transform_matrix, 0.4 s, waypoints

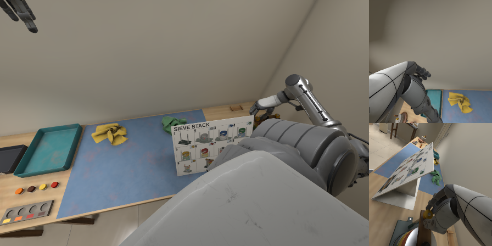R 191 -712 184, -1 0 -100, 79 62 -1, 21, tips 15 32 134, 25 70 135, 6 69 134, -12 67 132. L 692 -62 670, 0 0 -100, -100 0 0, 104, tips 9 10 133, 25 -112 135, 6 -113 135, -11 -113 131. Base. Head -43 52. Camera 110 -58 783, 45 -42 -79, -69 -73 0
right matrix: -0.616 0.788 -0.013 0.191 0.788 0.616 -0.003 -0.712 0.006 -0.012 -1.000 0.184; gripper: 0.021; thumb: 0.015 0.032 0.134; index: 0.025 0.070 0.135; middle: 0.006 0.069 0.134; ring: -0.012 0.067 0.132
left matrix: 0.000 -1.000 -0.003 0.692 -1.000 0.000 0.003 -0.062 -0.003 0.003 -1.000 0.670; gripper: 0.104; thumb: 0.009 0.010 0.133; index: 0.025 -0.112 0.135; middle: 0.006 -0.113 0.135; ring: -0.011 -0.113 0.131
base: 0.000 0.000 0.000
head: -0.758 0.900

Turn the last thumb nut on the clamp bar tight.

right matrix: 0.251 0.968 -0.005 0.190 0.968 -0.251 0.001 -0.710 0.000 -0.005 -1.000 0.185; gripper: 0.005; thumb: 0.016 0.049 0.129; index: 0.024 0.061 0.132; middle: 0.006 0.064 0.134; ring: -0.012 0.065 0.132
left matrix: 0.000 -1.000 -0.001 0.691 -1.000 0.000 0.001 -0.061 -0.001 0.001 -1.000 0.670
base: 0.000 0.000 0.001
